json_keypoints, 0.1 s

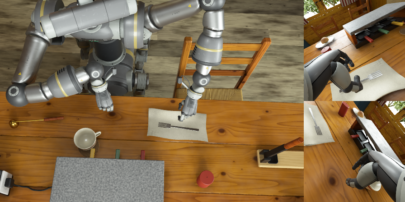R 510 73 133, -8 -3 -100, 91 40 -9, 16, tips 13 20 104, 13 59 105, 5 37 62, -8 33 55, -18 34 49. L 531 381 122, -2 -34 -94, -100 4 0, 15, tips 14 -20 91, 14 -59 92, 5 -37 63, -9 -33 55, -18 -32 50. Camera 1043 248 1384, -41 1 -91, -3 100 2
{"right": {"points": [519.9, 76.7, 252.1, 494.1, 65.5, 134.1, 526.8, 79.8, 131.1], "thumb": [12.6, 19.6, 104.4], "index": [12.6, 59.2, 105.2], "middle": [5.3, 36.9, 62.4], "ring": [-8.3, 33.4, 55.1], "little": [-18.4, 33.5, 49.1]}, "left": {"points": [533.1, 421.7, 234.9, 513.4, 381.6, 122.2, 548.7, 380.1, 122.1], "thumb": [13.7, -20.1, 90.6], "index": [14.2, -59.3, 92.0], "middle": [5.5, -36.7, 62.6], "ring": [-8.8, -33.4, 55.1], "little": [-18.3, -32.4, 49.7]}}

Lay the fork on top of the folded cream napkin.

{"done": true}
